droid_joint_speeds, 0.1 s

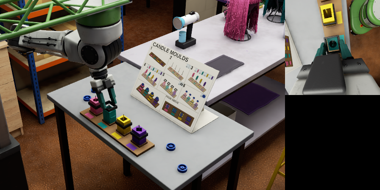R joints -110 84 125 106 -98 -60 100, 525 236 970, 0 -37 -93, -100 -1 0, 47. Torso joints 592. Base. Camera -326 -933 1944, 56 62 -54, 74 -67 0

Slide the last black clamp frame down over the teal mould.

[-0.01, -0.03, 0.03, 0.00, 0.04, 0.02, -0.01, 0.60, 0.000, 0.000, 0.000, 0.00]
